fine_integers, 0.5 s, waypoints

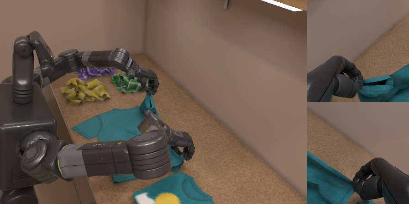R 555 -221 71, 19 -4 -98, 96 -19 20, 0, tips 16 44 122, 21 57 125, 4 57 124, -12 53 122, -28 55 109. L 601 115 158, 20 -4 -98, -96 20 -20, 0, tips 16 -44 122, 22 -57 125, 4 -56 124, -12 -52 121, -28 -55 109. Base. Camera -27 -919 844, 45 72 -52, 87 -50 6
55506,-22058,7078,23072,18899,1873,0,1565,4389,12225,2064,5720,12507,372,5692,12416,-1237,5298,12185,-2775,5484,10923,60063,11521,15785,-18975,23304,-2334,0,1619,-4407,12221,2161,-5734,12507,379,-5620,12412,-1233,-5230,12136,-2764,-5456,10942,0,0,0

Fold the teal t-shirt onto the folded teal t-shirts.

53211,-21616,6768,22482,18383,2579,10,1646,5101,11960,2020,4913,12209,388,5647,12426,-1238,5310,12187,-2755,5497,10924,54520,12716,14583,-18524,22744,-3308,0,1683,-5164,11931,2084,-4948,12212,402,-5490,12361,-1234,-5315,12136,-2764,-5498,10943,-1,-3,-2
